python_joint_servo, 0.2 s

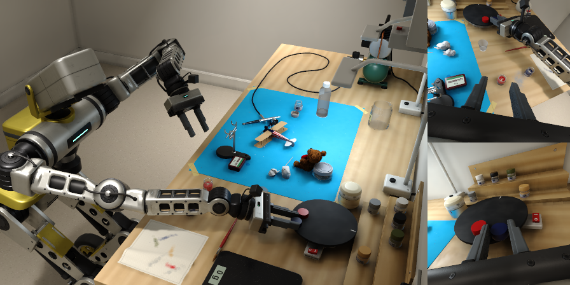R joints 81 -7 -48 18 -141 18 7, 809 -21 49, 92 30 -24, 31 -95 0, 31. L joints 127 55 -96 121 -91 61 43, 462 122 164, 66 -38 -65, -50 -87 0, 40. Torso joints 154. Camera 972 -964 935, -32 76 -56, 92 39 1
right.servo_j([1.415, -0.125, -0.833, 0.317, -2.462, 0.312, 0.128])
right.gripper.move(0.031)
left.servo_j([2.219, 0.965, -1.678, 2.110, -1.589, 1.060, 0.752])
left.gripper.move(0.040)
torso.move(0.154)

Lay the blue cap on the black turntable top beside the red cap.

right.servo_j([1.413, -0.124, -0.833, 0.319, -2.463, 0.313, 0.129])
right.gripper.move(0.027)
left.servo_j([2.219, 0.966, -1.678, 2.109, -1.588, 1.060, 0.749])
